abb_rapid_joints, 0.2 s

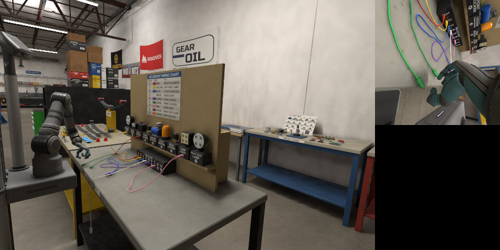R joints -45 25 18 118 -38 77 120, 263 193 929, -28 -30 -91, 74 -68 0, 14, tips 14 20 91, 14 58 92, 6 36 62. Torso joints 582. Base. Camera -27 -1240 1383, 64 76 -15, 77 -64 4
MoveAbsJ [-45.0,24.7,18.0,118.1,-37.7,76.7,120.0], vmax, fine, tool0;
g_MoveTo 14.3;
Set_thumb [14.0,20.5,90.6];
Set_index [14.3,58.4,91.5];
Set_middle [5.5,36.4,62.4];
Set_torso [582.0];
Set_base [0.0,0.0,0.0];

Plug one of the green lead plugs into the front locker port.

MoveAbsJ [-45.7,28.4,17.4,117.8,-39.7,74.1,121.9], vmax, fine, tool0;
g_MoveTo 14.6;
Set_thumb [13.6,20.0,90.4];
Set_index [13.6,58.5,91.2];
Set_middle [5.5,36.4,62.5];
Set_base [0.0,-0.2,0.0];
